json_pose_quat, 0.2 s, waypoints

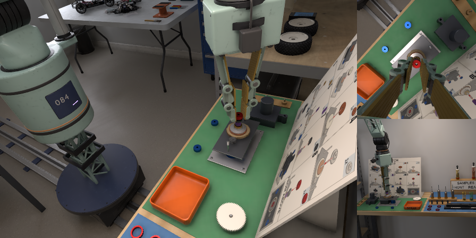R 854 37 124, 0 0 -100, 79 61 0, 19. Camera 998 -371 475, -48 60 -65, 84 51 -15
{"arm": {"position": [0.854, 0.037, 0.124], "rotation": [0.000, 0.440, 0.898, 0.001], "gripper": 0.019}}

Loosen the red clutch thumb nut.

{"arm": {"rotation": [0.000, 0.269, 0.963, 0.001], "gripper": 0.012}}
